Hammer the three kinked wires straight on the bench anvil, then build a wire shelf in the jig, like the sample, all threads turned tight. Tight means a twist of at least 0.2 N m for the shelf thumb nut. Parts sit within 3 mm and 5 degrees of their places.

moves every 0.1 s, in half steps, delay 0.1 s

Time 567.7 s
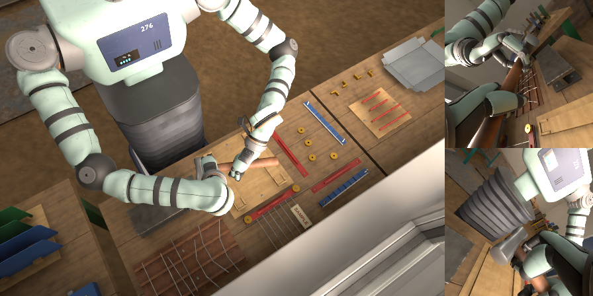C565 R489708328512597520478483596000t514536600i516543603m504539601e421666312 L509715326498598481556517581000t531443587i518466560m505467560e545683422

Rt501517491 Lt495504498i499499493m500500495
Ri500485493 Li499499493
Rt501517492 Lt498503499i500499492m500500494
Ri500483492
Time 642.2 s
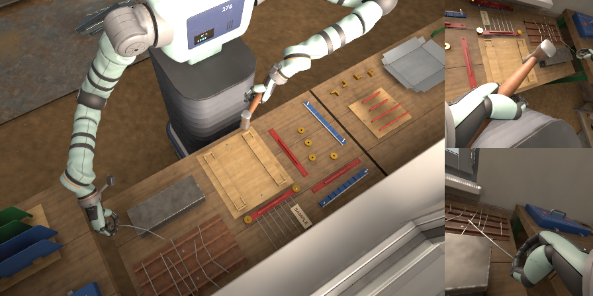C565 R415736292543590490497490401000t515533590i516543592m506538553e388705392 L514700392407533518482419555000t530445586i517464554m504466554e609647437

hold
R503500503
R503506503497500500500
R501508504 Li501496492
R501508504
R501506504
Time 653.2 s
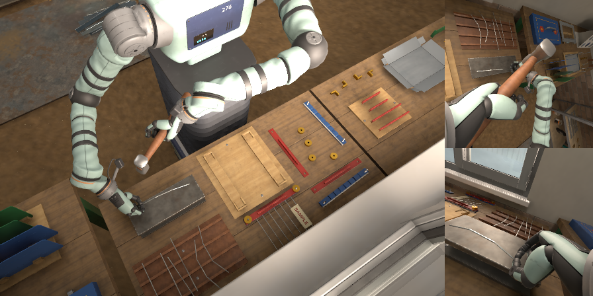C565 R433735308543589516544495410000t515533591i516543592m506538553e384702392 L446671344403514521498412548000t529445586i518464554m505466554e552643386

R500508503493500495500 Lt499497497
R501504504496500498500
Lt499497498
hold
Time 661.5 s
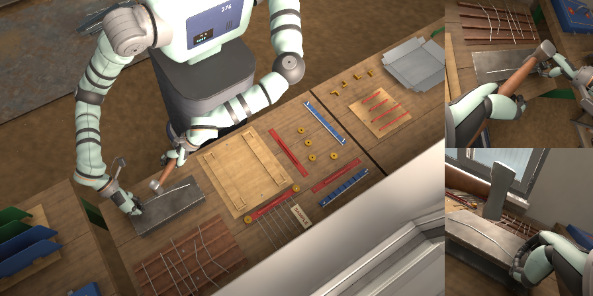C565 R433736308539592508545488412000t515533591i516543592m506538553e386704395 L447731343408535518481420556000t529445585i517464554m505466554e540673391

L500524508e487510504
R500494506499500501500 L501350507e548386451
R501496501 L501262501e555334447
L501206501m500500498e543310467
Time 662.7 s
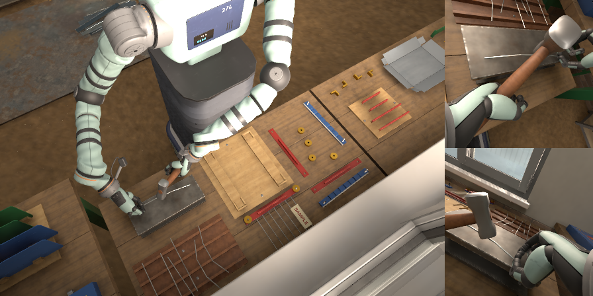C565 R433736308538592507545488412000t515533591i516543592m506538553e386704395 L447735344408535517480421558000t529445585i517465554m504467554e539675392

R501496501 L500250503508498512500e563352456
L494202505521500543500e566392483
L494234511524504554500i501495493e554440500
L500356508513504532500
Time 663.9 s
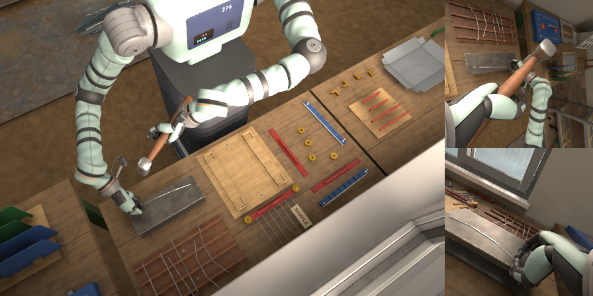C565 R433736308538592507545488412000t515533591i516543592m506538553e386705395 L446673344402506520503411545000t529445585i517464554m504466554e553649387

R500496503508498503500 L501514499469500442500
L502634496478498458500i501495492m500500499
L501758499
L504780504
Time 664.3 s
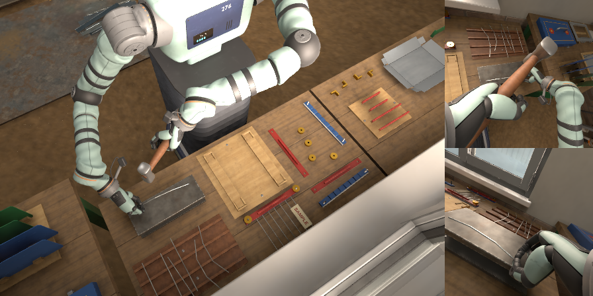C565 R432736309536593511546492412000t515533591i516543592m506538553e385703394 L446695343408535517480420556000t529445585i517464554m504466554e547642385

R504496502 L504752504
L501686507
L500512508
R500496503499500501500 L501346504
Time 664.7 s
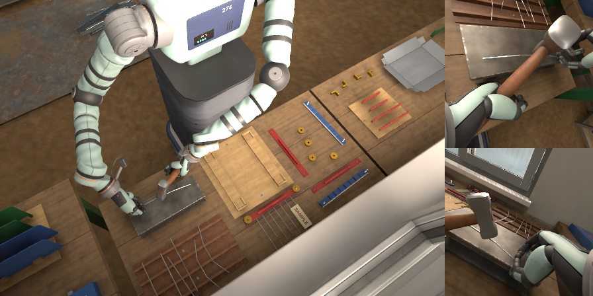C565 R432736308536593511546492412000t515533591i516543592m506538553e385703394 L447736343408535517480420557000t529445585i518465554m504467554e538676392

R501496501 L503264503
L501210501
L498246507
L498464510
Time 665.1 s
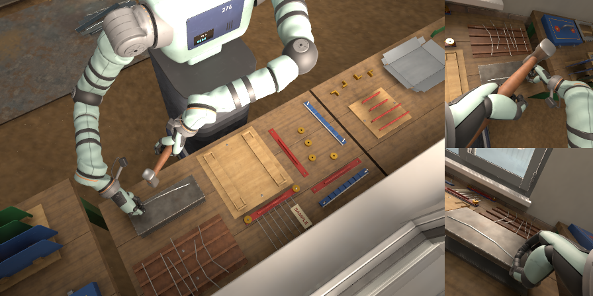C565 R433736308536593510546492412000t515533591i516543592m506538553e385703394 L447688343408536515478421557000t529445585i518465554m504466554e547648385

L498674504
L500744500t499497498
L501734501
L501718507m501499498
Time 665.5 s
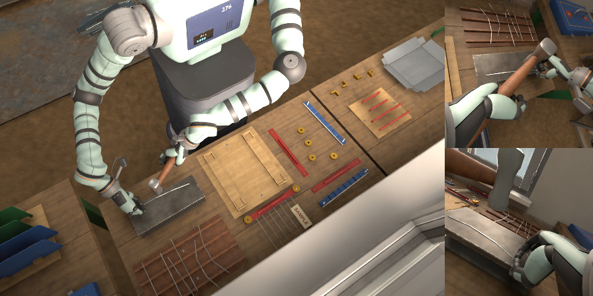C565 R433736308536593510546492412000t515533591i516543592m506538553e385703394 L447721343408535517480420556000t529445585i518465554m504466554e543662388

R500494506499500501500 L500582508i500495493
L501398507497498497500
R501496501500500503500 L501292504500498500500e556358446
R503498500500500503500 L498234504512500525500e563358462
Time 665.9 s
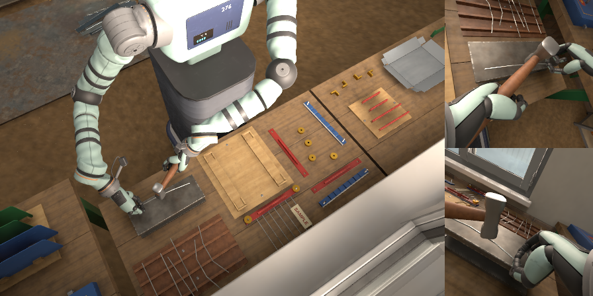C565 R432736308534593510546492412000t515533591i516543592m506538553e385703394 L447718343408536516479420557000t529445585i517464554m505466554e543664388

L493198507526502552500m499500498e560402486
R501496504 L495280510520504546500e537456499
L501406507507504523500e513492502
Li501495493
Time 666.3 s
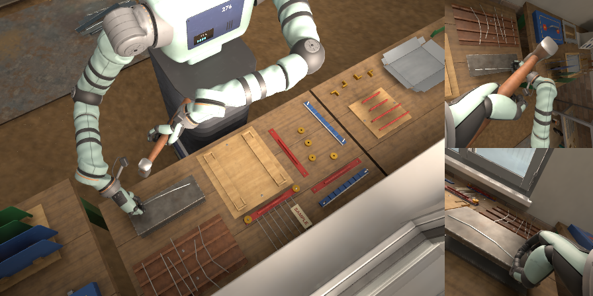C565 R433736308534594510546492412000t515533591i516543592m506538553e385703394 L446674344402508520502411546000t529445585i517464554m504466554e552650387

hold
hold
L501494504499500501500
hold
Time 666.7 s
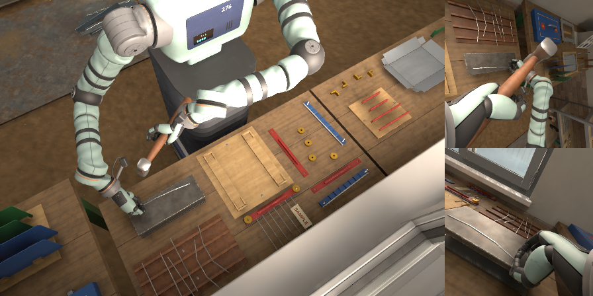C565 R433736308534593510546493412000t515533591i516543592m506538553e385703394 L446674344402507520503411545000t529445585i517464554m504466554e552650387

hold
R500496503497502500500 L504492502485500465500
L507514502475500439500
R500496503 L506634500479500457500t499497499
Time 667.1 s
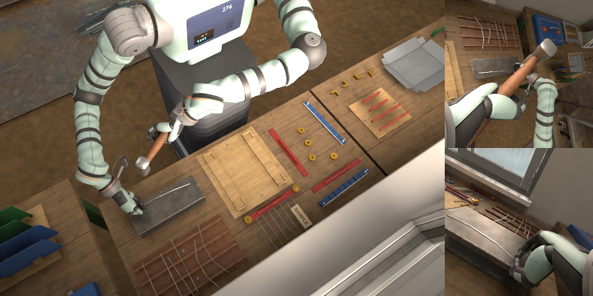C565 R433736308534594509546492411000t515533591i516543592m506538553e385703394 L447676344406530518484416552000t529445585i517464554m504466554e548638385

L503762500
R503498500 L503794503497500497500m500500499
L503780503
L500650508
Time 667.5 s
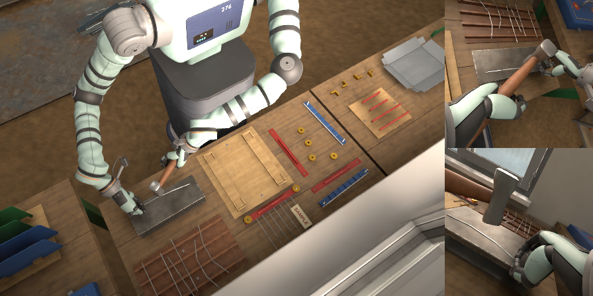C565 R433737308534594509546492411000t515533591i516543592m506538553e385704394 L447735343409536519480419555000t529445586i517464554m504466554e537675392

R500496506499500501500 L499438511
R500496506497500503500 L501302504
L501232501
R501496501 L501194501i501496492m500499498
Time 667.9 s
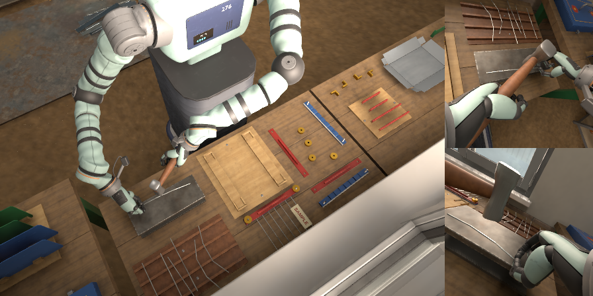C565 R433736309533594508546491412000t515533591i516543592m506538553e385704395 L447712344409537517477420555000t529445586i517464554m504466554e543664388

L498366507t499498498
L495638507e480584505
L499760501e459664518
L501750501e449668539
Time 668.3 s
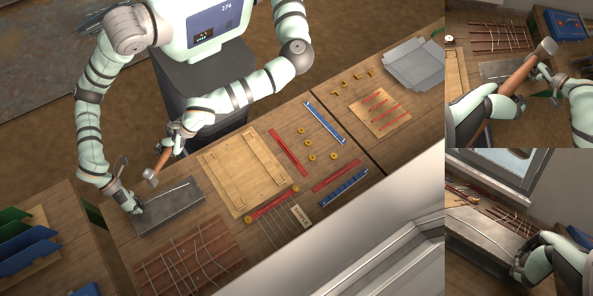C565 R433736309533594508546491412000t515533591i516543592m506538553e385704395 L447707344409537518478420555000t529445585i518464554m504466554e545650386

L501720504m501499499e428654557
L501580507e470562527
R501494504499500501500 L501390507e538434471
R503496503498500504500 L503280503501498501500i500495493m500500498e561356448
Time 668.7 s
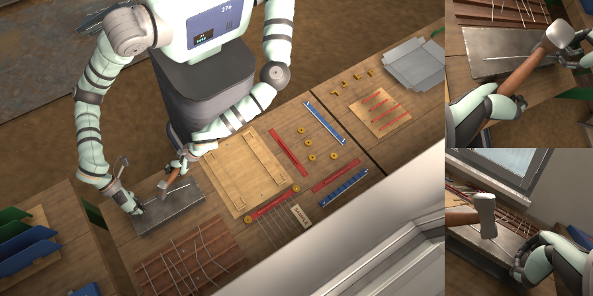C565 R433736308533594508546491412000t515533591i516543592m506538553e385704395 L447735344409537518479419555000t529445585i518465554m505466554e536678394

L498224504514500528500m500500498e564346463
R500496503 L493202507526502555500e559390487
L494290508519504545500e535452500
L501418507
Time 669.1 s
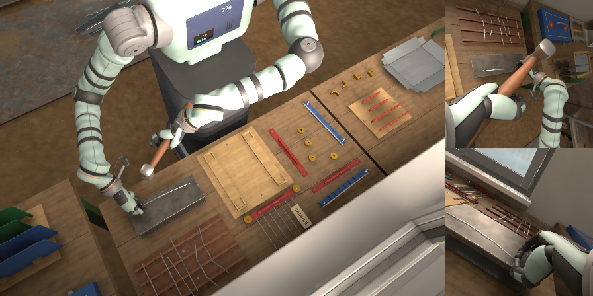C565 R433736308531595507546492412000t515533591i516543592m506538553e385704394 L446678344403513520498411545000t529445585i517464554m505466554e550648386

L500480503503502506500
hold
Lm499501498
hold
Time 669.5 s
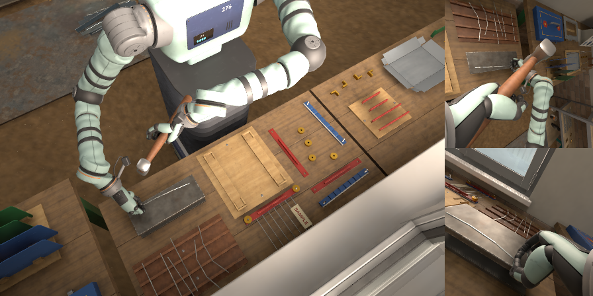C565 R433737308531595507546492412000t515533591i516543592m506538553e385704395 L446673344403508521502409542000t529445585i517464554m505466554e552647386

hold
Lm500500499
L503496503494500497500
R501496501501502501500 L503494500480500472500
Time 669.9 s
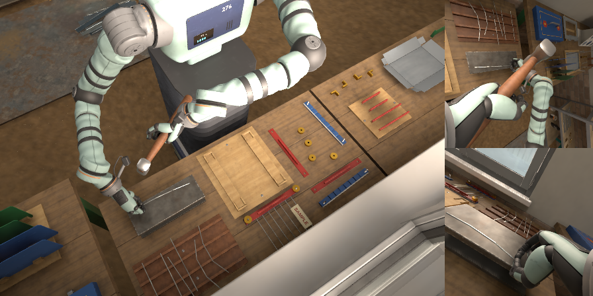C565 R433736308531595507546492412000t515533591i516543592m506538553e385704395 L446673345403508521502410543000t529445585i517464554m504466554e552647386

R503496503504504502500 L504508499466498447500
L503624497472498458500
L501754499
L504784502
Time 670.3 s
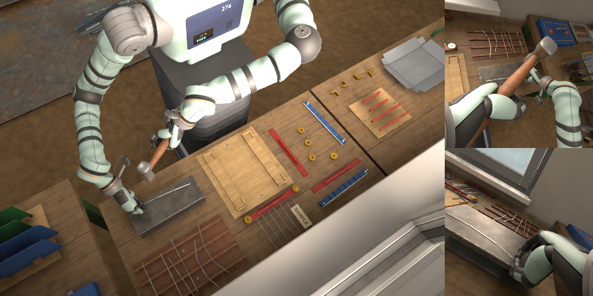C565 R433736309531595509544493411000t515533591i516543592m506538553e385703394 L447694343409537517479421557000t529445585i517464554m504466554e546638385

L504758504497498500500t500497498
L501694507
R500494506499500501500 L500512508e494524508
R498496504497500503500 L501340504i501495493e549400458
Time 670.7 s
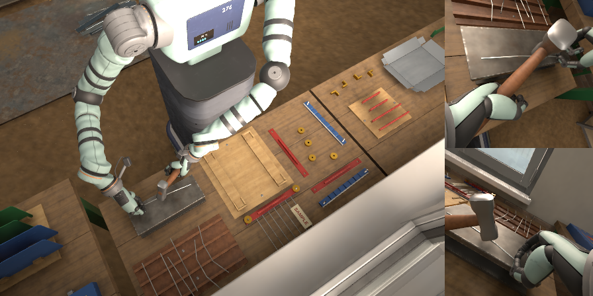C565 R433737308531595509544494411000t514533591i516543592m506538553e385703394 L447740344408536518480420557000t529445585i517464554m504466554e535677393

L503252500e553326449
L501202501e538298468
L498276507e519358491
L497530508m501499499e493526501
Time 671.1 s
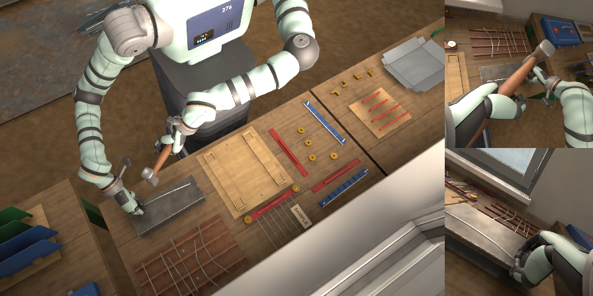C565 R433736308530595508544493411000t514533591i516543592m506538553e385704394 L447684343409538515477421558000t530445585i517464554m504466554e547638385

L497728503e471666513
L500764503
L501736504
R501496504499500501500 L501650507t499497499e446600541
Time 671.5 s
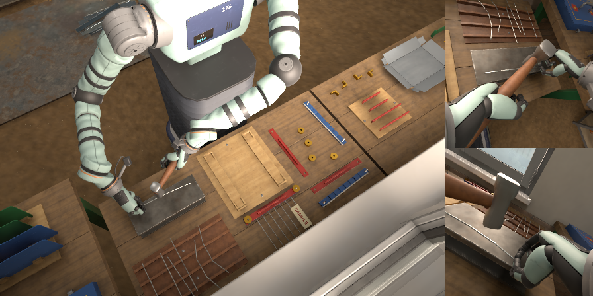C565 R433737308530595508544494411000t514533591i516543592m506538553e385704394 L447735343408536518480420557000t530445585i517464554m505466554e537675392

L501466507e506464483
R501496504498500504500 L503318503e552362447
R501496501 L503242503m499499498e553320454
L501190501e539302478
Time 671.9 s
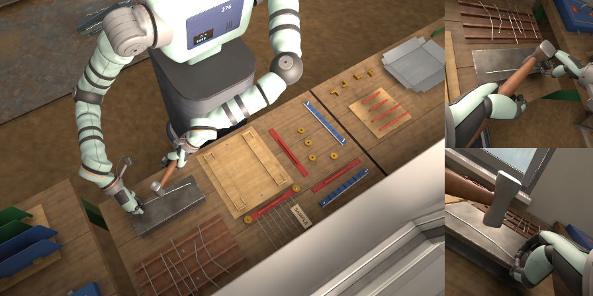C565 R433737308528596507545494411000t514533591i516543592m506538553e385704394 L447707343408537515478421557000t530445586i517464554m505466554e544653386

L497298508e514380495
L497538511e494532500
L500700503m500500498e478646506
L501738499t499498498
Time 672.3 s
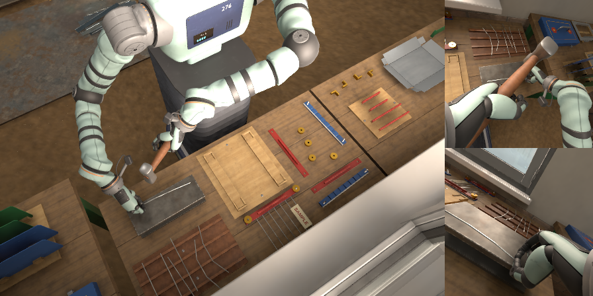C565 R433737309528596507544494411000t514533591i516543592m506538553e385704394 L447704344409537517478421557000t530445586i517464554m504466554e545652386

L501730501
L501700507
R500496506499500501500 L500542508
L501362504t499498499m500501498
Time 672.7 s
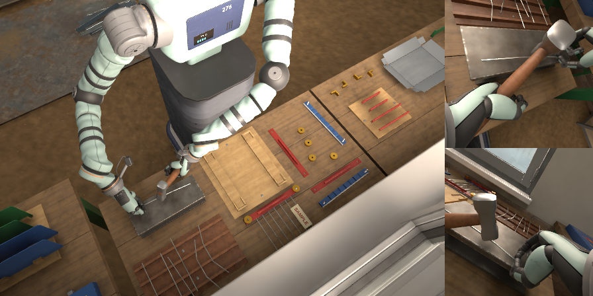C565 R433737309527596507545494411000t514533591i516543592m506538553e385704394 L447738344408536517479421558000t529445585i517464554m504466554e537677393

R501496501497500503500 L501266501503498506500
L498214504517500533500e568364471
L494212508526502552500e557406491
L495316510517504539500e530462500
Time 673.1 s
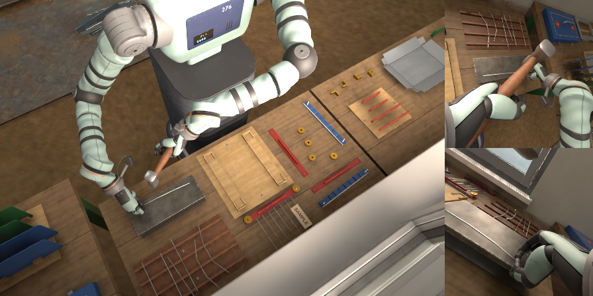C565 R433737308526596506545493411000t514533591i516543592m506538553e385704395 L446689343404521517491414550000t529445585i517464554m504467554e548653386

L498434507
L500486503m501499499
hold
hold
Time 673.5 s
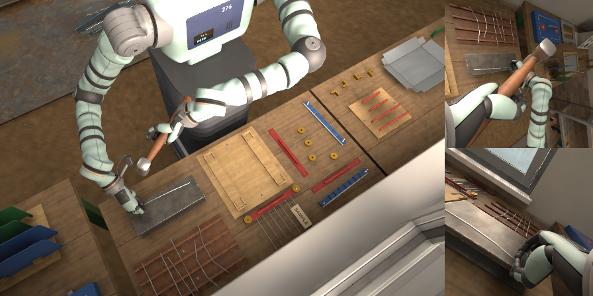C565 R433737308526596506545493411000t514533591i516543592m506538553e385704395 L446674344402508520502411545000t529445585i517464554m505466554e552648386

L501494504499500501500
hold
hold
R501496504497502497500 L504492502483502469500
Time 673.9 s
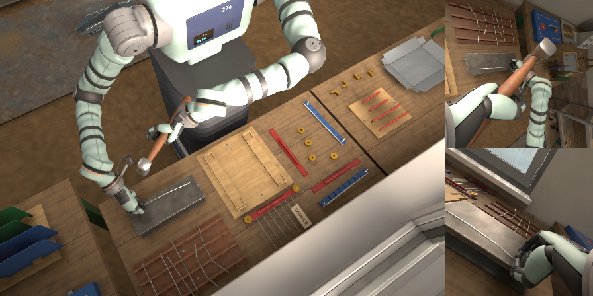C565 R433737308526596506545493411000t514533591i516543592m506538553e385704395 L446674344402507520502411545000t529445585i518464554m505466554e552648386

R501496504495504494500 L507512499472502442500m499499498
R501496504493504495500 L504632499478500458500
L501760499
R503498500500500500500 L503788503i500496492
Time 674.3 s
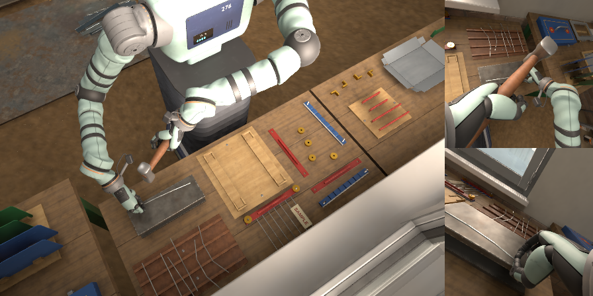C565 R433736309529596502542489410000t514533591i516543592m506538553e387705397 L447704343409536518480420556000t529445585i517464554m504466554e544652386

L504762504m500500499
L501670507
R500496506499500501500 L500476508
R501496504497500503500 L501320504
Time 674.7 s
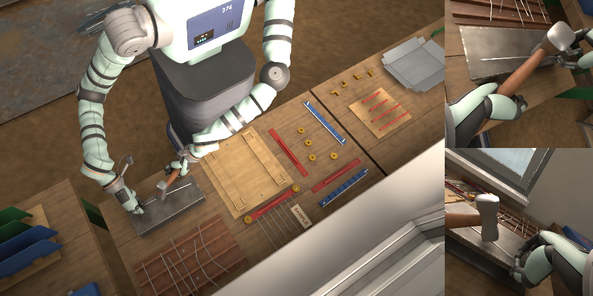C565 R433737308529596502542489410000t514533591i516543592m506538553e386705397 L447739344408535518480420557000t529445586i517465554m504466554e536678394

L501240501m501500498
L501192501
L497302508t499497498
L495542510
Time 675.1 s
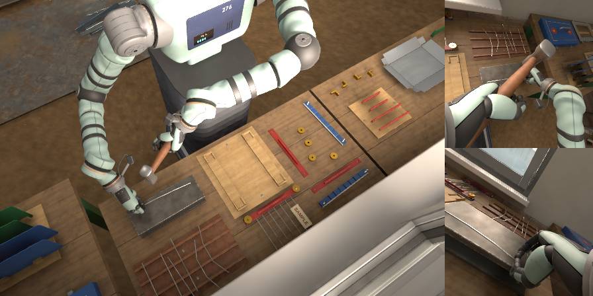C565 R433736309528596501542489410000t514533591i516543592m506538553e387705397 L447683344409537517478421557000t529445586i517465554m505466554e547639385

L500708503
L501742501i501495493
L503730503
L500690506
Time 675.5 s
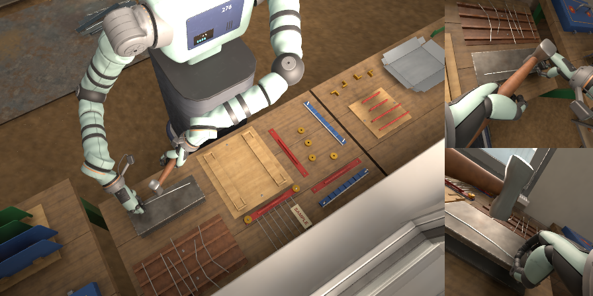C565 R433737308528596501542489410000t514533591i516543592m506538553e387705397 L447725343409536519480420556000t529445585i517465554m505466554e542664388

R500496506499500501500 L498524507
R501496504500500503500 L501348504e548392454
R501496501500500503500 L504258502t500497498e557322443
L504204502e546298464
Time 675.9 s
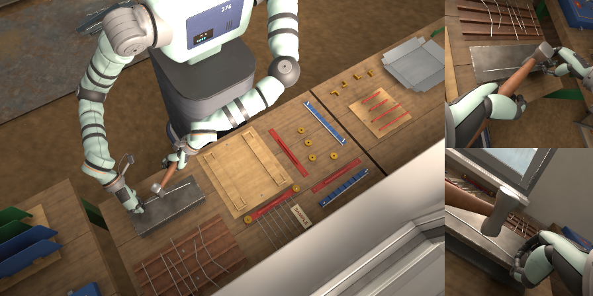C565 R433737308527596501543489410000t514533591i516543592m506538553e387705397 L447711343409537517479420557000t529445585i517464554m505467554e544658387

L498254507m499499499e520346487
L497500508e494506500
R500498503 L498718504e473652511
L500766503e459694532
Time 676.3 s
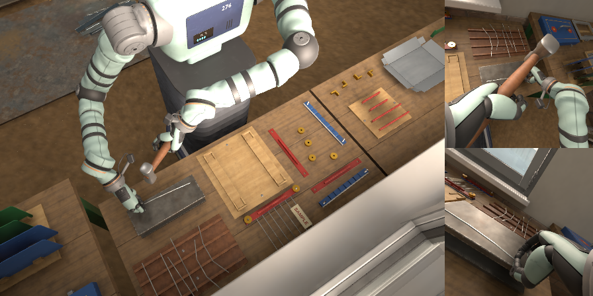C565 R433736309527596501543489410000t514533591i516543592m506538553e387705397 L447698344409537517479421557000t529445585i517464554m504466554e546644385

L500738503
R500496503499500501500 L500664506
R500496506 L501484507
R501496504497500503500 L503328503m501499498e553380452
